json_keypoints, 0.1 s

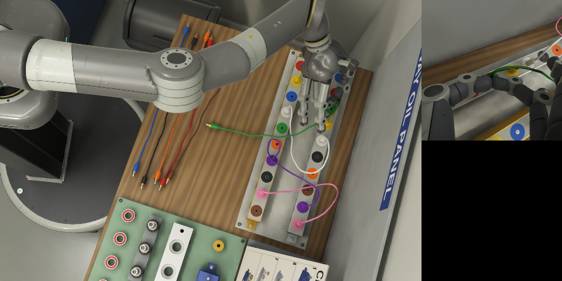R 826 86 74, 43 -50 -76, -64 -76 14, 0, tips 0 -11 158, 30 95 176, 0 8 161, -30 95 177. Base. Camera 543 -364 1408, -2 23 -97, 99 10 0
{"arm": {"points": [775.4, 145.8, 164.6, 832.8, 93.9, 72.3, 820.0, 78.8, 75.0], "thumb": [0.0, -11.3, 158.4], "index": [30.3, 94.9, 175.9], "middle": [0.0, 7.5, 160.7], "ring": [-30.3, 94.7, 176.6]}, "base": [0.0, 0.0, 0.000]}

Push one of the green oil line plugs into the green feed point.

{"arm": {"points": [776.0, 144.4, 156.2, 833.1, 92.5, 63.7, 820.2, 77.4, 66.4], "thumb": [0.0, -2.9, 153.6], "index": [30.3, 96.4, 175.4], "middle": [0.0, -5.0, 153.7], "ring": [-30.3, 96.2, 175.7]}, "base": [0.0, 0.0, -0.001]}
